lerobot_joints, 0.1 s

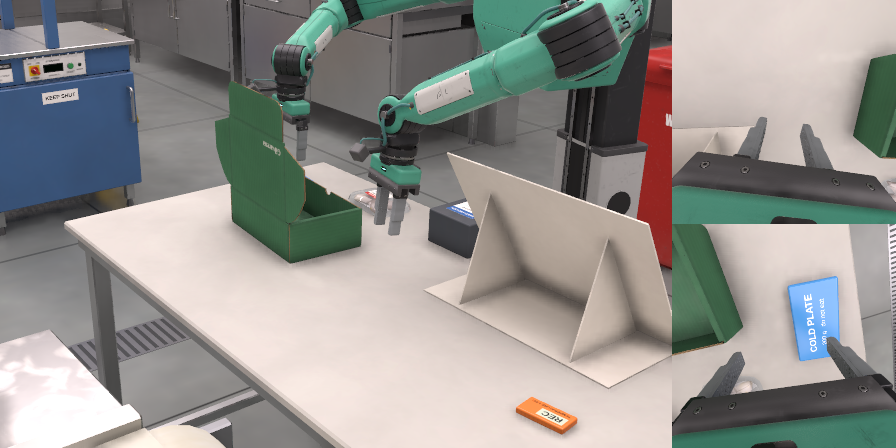R joints 61 55 -80 106 -112 79 -135, 539 -294 117, 3 0 -100, 12 -99 0, 110. L joints 91 46 -120 112 71 -60 76, 528 229 125, 13 0 -99, 7 -100 1, 45. Torso joints 772. Base. Camera 1197 1634 759, -35 -86 -38, -93 37 1
{"right_j1.pos": 60.7, "right_j2.pos": 55.0, "right_j3.pos": -80.4, "right_j4.pos": 106.1, "right_j5.pos": -111.8, "right_j6.pos": 79.3, "right_j7.pos": -135.1, "right_grip.pos": 100, "left_j1.pos": 91.1, "left_j2.pos": 46.0, "left_j3.pos": -120.2, "left_j4.pos": 112.0, "left_j5.pos": 70.8, "left_j6.pos": -60.2, "left_j7.pos": 76.1, "left_grip.pos": 41, "t1.pos": 771.9, "forward.pos": 0.0, "left.pos": 0.0, "turn_left.pos": 0.0}

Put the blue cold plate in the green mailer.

{"right_j1.pos": 59.0, "right_j2.pos": 57.0, "right_j3.pos": -80.8, "right_j4.pos": 100.9, "right_j5.pos": -110.6, "right_j6.pos": 76.2, "right_j7.pos": -142.0, "right_grip.pos": 100, "left_j1.pos": 91.1, "left_j2.pos": 46.0, "left_j3.pos": -120.2, "left_j4.pos": 112.0, "left_j5.pos": 70.9, "left_j6.pos": -60.2, "left_j7.pos": 76.1, "left_grip.pos": 41, "t1.pos": 771.8, "forward.pos": 0.0, "left.pos": 0.1, "turn_left.pos": 0.0}
